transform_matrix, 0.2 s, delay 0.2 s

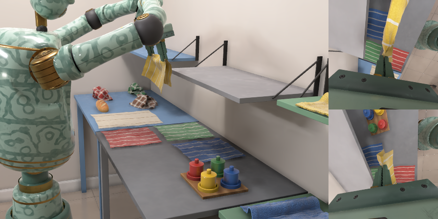R 495 -79 1223, 26 -1 -97, -96 7 -26, 2. L 509 93 1223, 26 -2 -96, -96 7 -26, 2. Base. Camera -68 -1406 1408, 38 89 -26, 92 -39 1
right matrix: -0.068 -0.963 0.262 0.495 -0.998 0.067 -0.011 -0.079 -0.007 -0.262 -0.965 1.223; gripper: 0.002
left matrix: -0.070 -0.962 0.264 0.509 -0.998 0.068 -0.019 0.093 0.000 -0.265 -0.964 1.223; gripper: 0.002
base: 0.000 0.000 0.000

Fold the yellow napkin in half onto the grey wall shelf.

right matrix: -0.068 -0.965 0.253 0.496 -0.998 0.067 -0.010 -0.079 -0.007 -0.253 -0.967 1.260; gripper: 0.000
left matrix: -0.071 -0.961 0.266 0.510 -0.997 0.068 -0.020 0.093 0.001 -0.267 -0.964 1.260; gripper: 0.000
